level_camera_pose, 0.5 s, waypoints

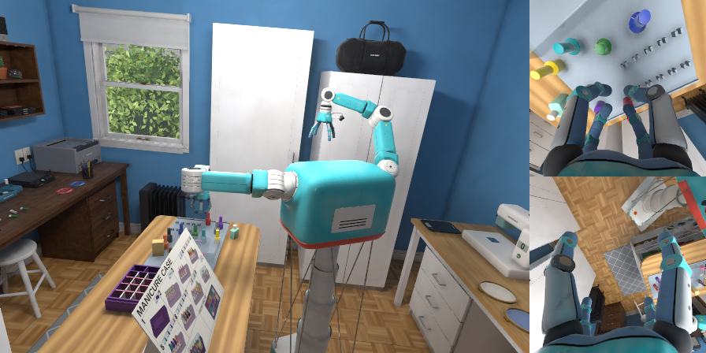R 330 300 1601, 0 100 0, -93 0 -36, 126, tips 0 -73 123, 72 0 123, 0 72 123, -72 0 123. L -269 700 1404, -1 100 -2, -99 -1 -17, 28, tips 0 20 123, 20 0 123, 0 -21 123, -20 0 123. Base. Camera 824, 3 33 95, 100 -8 0
R583575650500600500407500464126t500500500i500500500m500500500r500500500 L433675601499600498401499483028t500500500i500500500m500500500r500500500 B500500500

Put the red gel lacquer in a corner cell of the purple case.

L439679622499600499401499490028t500501500
